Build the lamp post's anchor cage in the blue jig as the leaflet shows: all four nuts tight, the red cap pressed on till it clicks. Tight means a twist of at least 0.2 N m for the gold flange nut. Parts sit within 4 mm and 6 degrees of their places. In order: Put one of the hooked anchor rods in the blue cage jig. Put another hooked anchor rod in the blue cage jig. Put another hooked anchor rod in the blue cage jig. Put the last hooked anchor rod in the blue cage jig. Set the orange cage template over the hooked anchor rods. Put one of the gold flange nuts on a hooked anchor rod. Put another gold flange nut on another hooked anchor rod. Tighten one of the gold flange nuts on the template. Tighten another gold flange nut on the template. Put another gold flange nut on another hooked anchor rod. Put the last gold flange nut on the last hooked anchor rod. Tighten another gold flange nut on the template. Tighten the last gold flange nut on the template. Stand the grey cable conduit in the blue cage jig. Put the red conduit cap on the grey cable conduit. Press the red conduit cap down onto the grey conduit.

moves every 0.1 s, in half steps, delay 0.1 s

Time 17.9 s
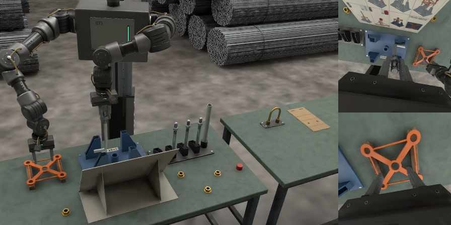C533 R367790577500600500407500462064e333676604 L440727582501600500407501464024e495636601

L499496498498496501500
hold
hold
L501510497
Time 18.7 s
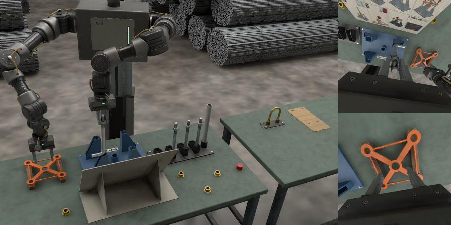C533 R367790577500600500407500462064e333676604 L439733580500600501408500461024e492640600

L501558502
L499574503
L501586502
L503576501
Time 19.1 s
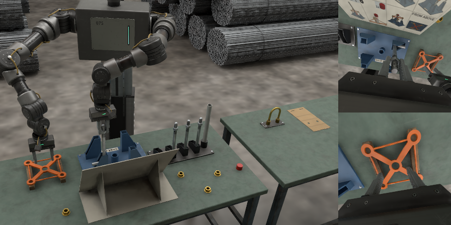C533 R367790577500600500407500462064e333676604 L439748580500600501408500461024e491650600

L500558500
L501538502
L501528502498500501522
L500514500500500500500
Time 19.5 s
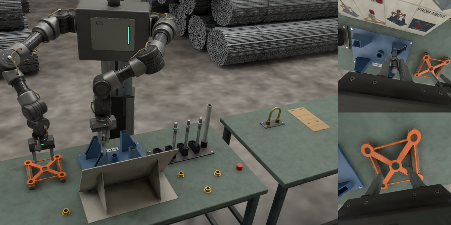C533 R367790577500600500407500462064e333676604 L439760580500600500408500461024e489660600

hold
hold
hold
hold
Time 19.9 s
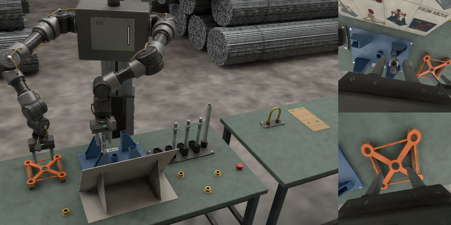C533 R367790577500600500407500462064e333676604 L439761580500600501408500461046e488661600

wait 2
L501484502
L500466500
L502450499e506454498
L505440502500504500504e511446496
